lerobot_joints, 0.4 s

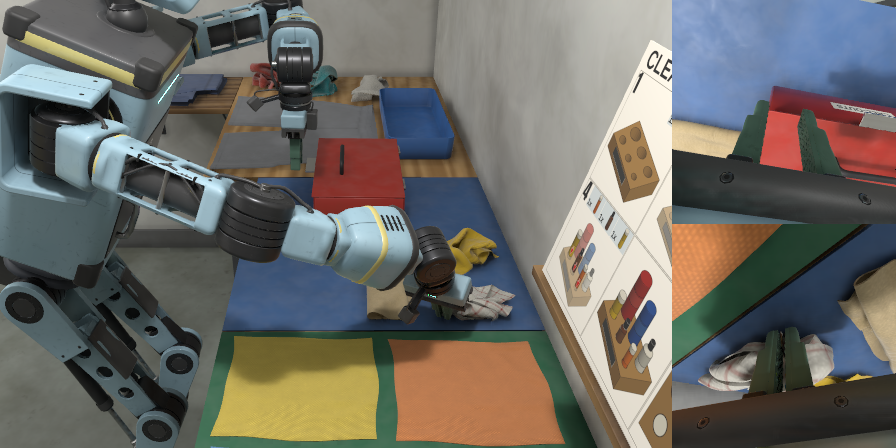R joints 101 28 -104 53 -64 45 -49, 672 -189 17, 24 43 -87, -88 47 -1, 5. L joints 124 34 -98 123 -83 83 -96, 384 108 195, -1 -1 -100, 6 100 -1, 29. Torso joints 434. Base. Camera 473 -1208 769, 0 87 -48, 100 0 0
{"right_j1.pos": 101.1, "right_j2.pos": 27.6, "right_j3.pos": -104.2, "right_j4.pos": 53.5, "right_j5.pos": -63.7, "right_j6.pos": 44.7, "right_j7.pos": -49.0, "right_grip.pos": 4, "left_j1.pos": 123.7, "left_j2.pos": 33.9, "left_j3.pos": -98.3, "left_j4.pos": 122.5, "left_j5.pos": -83.5, "left_j6.pos": 83.0, "left_j7.pos": -95.7, "left_grip.pos": 26, "t1.pos": 434.0, "forward.pos": 0.0, "left.pos": 0.0, "turn_left.pos": 0.0}

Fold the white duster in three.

{"right_j1.pos": 101.6, "right_j2.pos": 27.4, "right_j3.pos": -104.2, "right_j4.pos": 53.5, "right_j5.pos": -63.7, "right_j6.pos": 45.6, "right_j7.pos": -49.1, "right_grip.pos": 0, "left_j1.pos": 123.6, "left_j2.pos": 33.8, "left_j3.pos": -98.2, "left_j4.pos": 122.1, "left_j5.pos": -82.9, "left_j6.pos": 83.1, "left_j7.pos": -95.0, "left_grip.pos": 26, "t1.pos": 434.0, "forward.pos": 0.1, "left.pos": 0.1, "turn_left.pos": 0.0}
